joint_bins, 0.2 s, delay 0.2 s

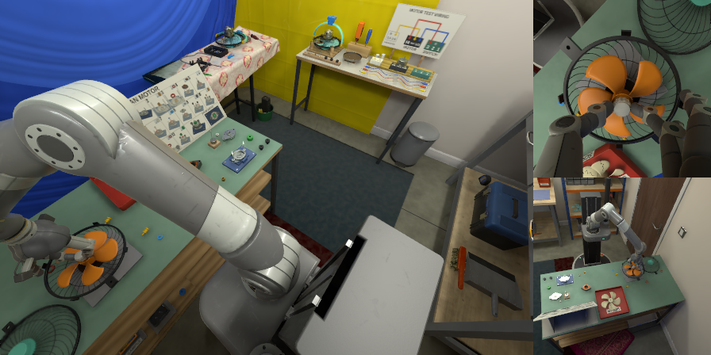R joints -15 36 25 92 -36 65 -23, 550 325 127, 0 0 -100, 62 78 0, 26, tips 0 -26 176, 30 101 173, 0 23 178, -30 101 174. Torso joints 717. Base. Camera -13 100 777, 37 -46 -81, -78 -63 0

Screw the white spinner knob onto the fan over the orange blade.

116 126 111 128 140 126 200 19 128 128 128 128 128 128 128 128 128 128 128 128 128 128 128 128
